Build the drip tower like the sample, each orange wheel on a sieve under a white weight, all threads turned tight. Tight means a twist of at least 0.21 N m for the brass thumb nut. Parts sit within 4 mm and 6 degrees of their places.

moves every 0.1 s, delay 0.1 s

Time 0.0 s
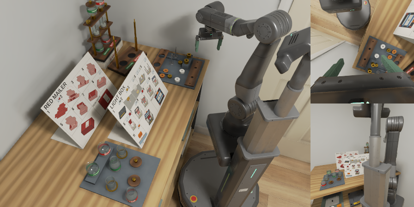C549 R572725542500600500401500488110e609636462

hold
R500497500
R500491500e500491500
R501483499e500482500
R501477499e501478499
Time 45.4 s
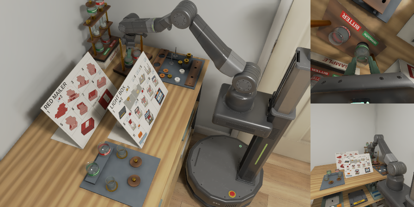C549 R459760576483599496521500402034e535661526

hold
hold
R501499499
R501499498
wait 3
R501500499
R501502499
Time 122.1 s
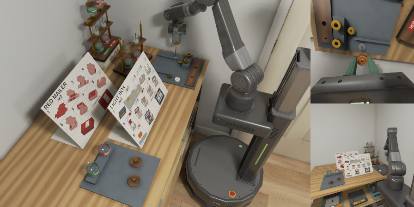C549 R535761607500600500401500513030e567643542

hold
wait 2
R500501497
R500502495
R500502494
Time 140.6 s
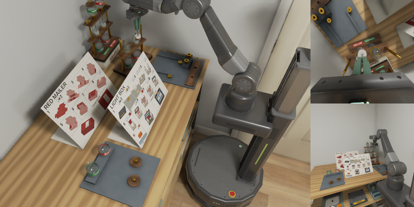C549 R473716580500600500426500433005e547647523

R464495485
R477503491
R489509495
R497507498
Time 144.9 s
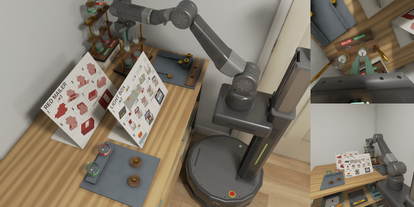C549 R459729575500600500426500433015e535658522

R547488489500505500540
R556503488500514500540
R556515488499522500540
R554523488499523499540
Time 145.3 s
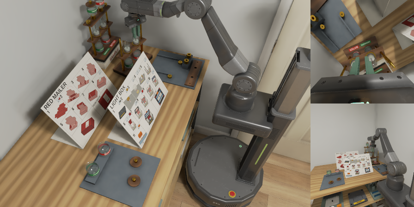C549 R477724571500600501419500441016e550642518

R554526488500522499537
R553527488500519500500
R552528488500517500500
R551530489500517500500
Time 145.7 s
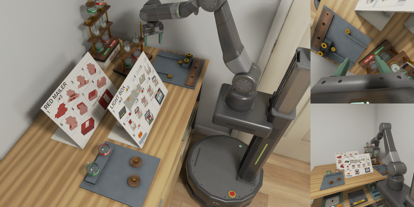C549 R501735566500600500404500471075e563632514

R551531489500516500500
R551531489500517499500
R551531489500518499500
R550532489500520500500
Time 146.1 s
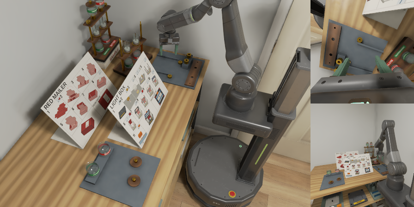C549 R523749561500600500400500496075e571628513

R549532489500521500500
R547531490500518500500
R543529490500514500500
R537527491500508499500
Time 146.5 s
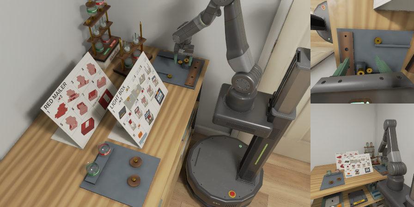C549 R545764557499600500403500526075e574627516

R531525493
R521520495
R512513497
R505507499
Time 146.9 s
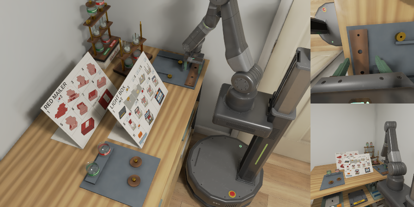C549 R558775554500600499406500533075e571630522

hold
hold
hold
R500504499
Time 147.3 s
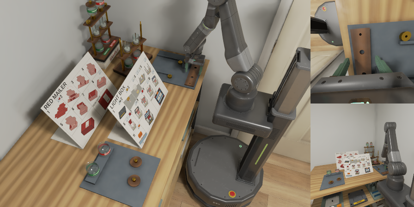C549 R559777554500600500405500533075e570632523

R500509499
R500513499
R500514499501501501500
R500513499
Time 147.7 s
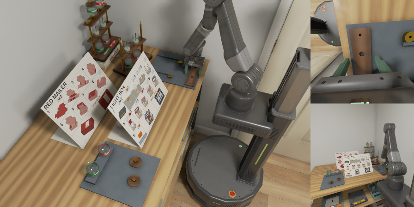C549 R559781554500600500406500533075e567634526

R501510499500500500500
R501505499
hold
hold
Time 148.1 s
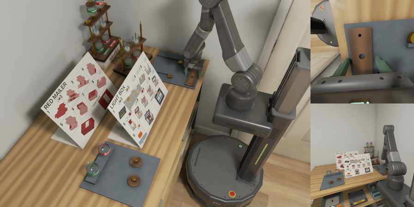C549 R559785554500600500406500533075e564637529

R500499499500500500460
R500499499500500500460
R501500500500500500460
R501500500500500500460
R500499499501500500460
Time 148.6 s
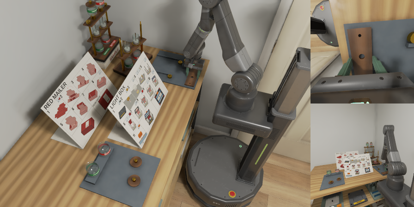C549 R559785554500600500406500533057e564637529

R500499499501500500490
R501500499500500500490
R501500500500500500490
hold
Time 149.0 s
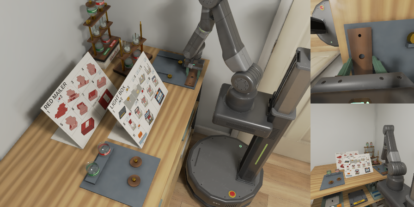C549 R559785554500600500406500533057e564637528

hold
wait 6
R500493499
R500484499
R500473499
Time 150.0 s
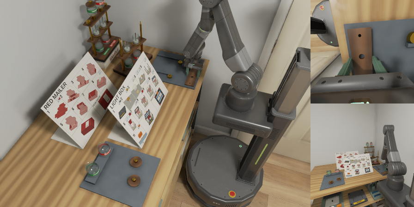C549 R559784554500600500406500533057e564636528

R499464500
R495454501
R490447501
R483445503
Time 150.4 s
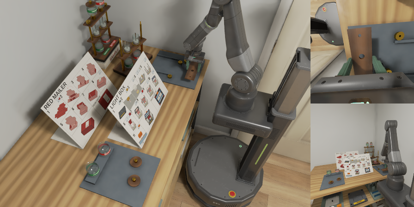C549 R558768554500600500406500533057e576627517

R475447504
R467452506500502500500
R461456507500503500500
R456461508499504500500
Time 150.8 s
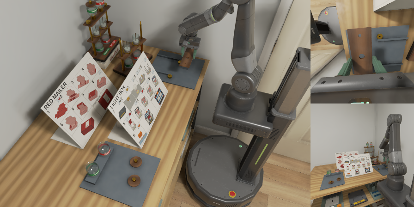C549 R547745556500600501406500534057e588620505

R452466509499505501500
R449472510500505501500
R447476510500505500500
R446478510500504500500
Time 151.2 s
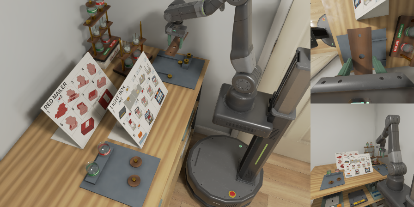C549 R526730560500600500409500541057e583622506

R445481511500504501500
R445482511500505501500
R445483510500505501500
R446484510501506501500
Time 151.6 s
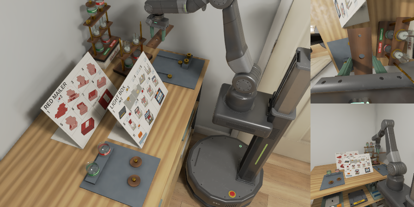C549 R501721565500600499412500547057e568628511

R448485510500506500500
R454489509
R462494507500501501500
R474499504
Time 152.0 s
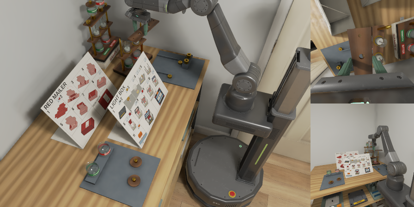C549 R478715570501600499416501554057e552640516

R486502502
R494502501
hold
hold
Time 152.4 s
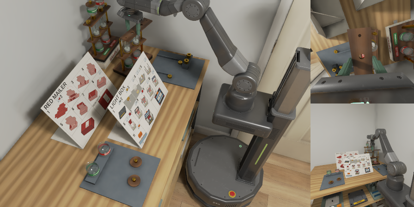C549 R470716571500600499416500554057e546646518

hold
R497500503
R491502506
R485504510
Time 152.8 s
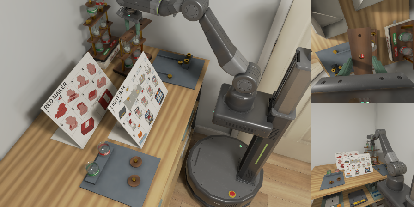C549 R469716572500600499416500554057e545646519

R482505512501500500500
R485504510
R489502507
R495500503
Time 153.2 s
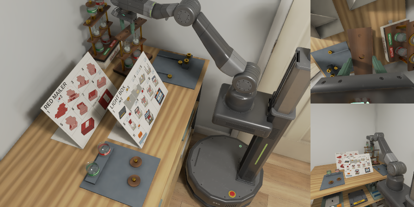C549 R462718577500600500416500554057e538655523

hold
hold
hold
hold
R501500499
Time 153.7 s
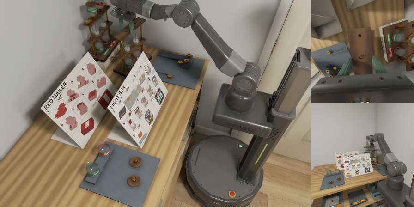C549 R460718578500600500416500554057e536657523

R501502499
R501504499
R501505500
R501505500
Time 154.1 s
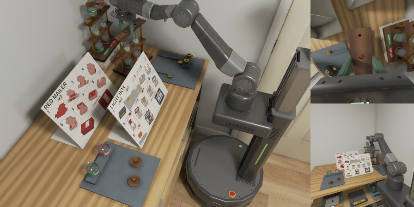C549 R460720578500600500416500554057e536657523

R502505499
R502504499
R501504499
R501505499
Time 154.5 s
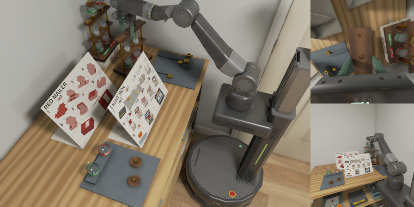C549 R461722578500600500416500554057e536657523

R501505499
R501503499
hold
hold
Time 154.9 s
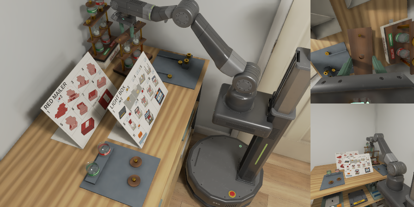C549 R461724578500600500416500554057e536658524

R501500499499500500510
R501500499499500500509
hold
hold
hold
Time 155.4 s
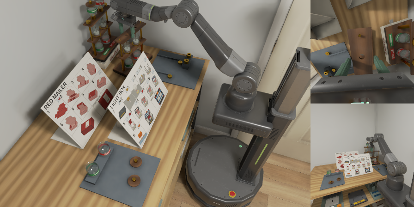C549 R461725577500600499416500554067e536658524

R501498500
hold
hold
hold
R501492499
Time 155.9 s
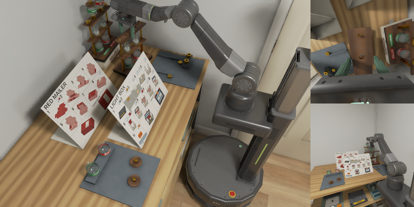C549 R461724578500600499416500554066e536658524

R501484499
R503475498
R509470494500499500500
R523473485501497500500
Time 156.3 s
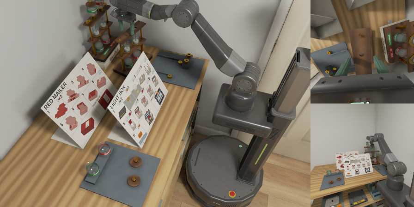C549 R461718577500600499416500554066e537657524

R537483477501495500478
R544502475500495500500
R544522478500495500500
R541535482500494499500
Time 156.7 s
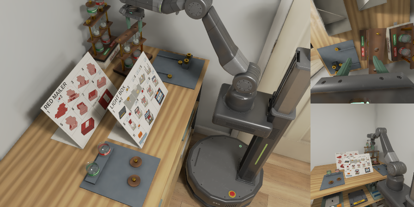C549 R475712569499600500413499549052e550641516

R539540484500493499500
R537543487500493500500
R536544488500494500500
R535545488500494500500
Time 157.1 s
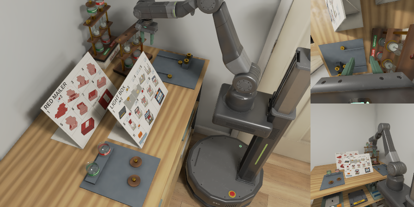C549 R492730562500600500408500540044e560633512

R534545488500494500500
R534545489500494500500
R534546489500494500500
R533546489500493500500
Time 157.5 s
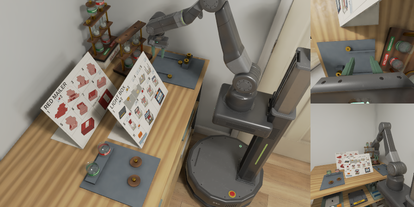C549 R507750557500600500405500531044e562632512

R531544490500493500500
R526539492500495500500
R520533493
R512524495
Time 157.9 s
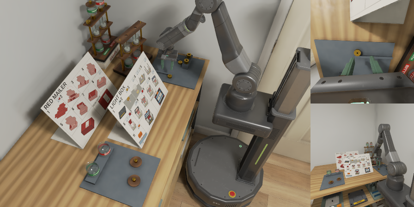C549 R520770553500600500402500522044e558636515

R507515497
R503507499
hold
hold
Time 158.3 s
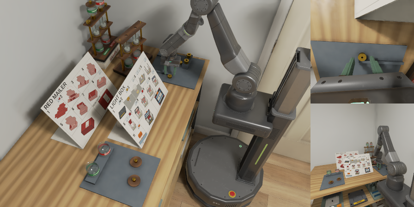C549 R523778552500600500402500521044e554639518

hold
R501505499
R501512499
R501515499
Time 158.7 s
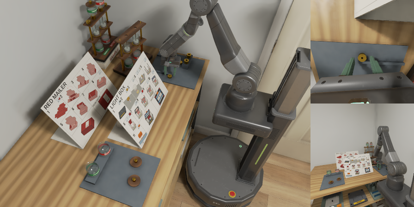C549 R523780552500600500402500522044e553639518

R501513499
R501507499
hold
hold
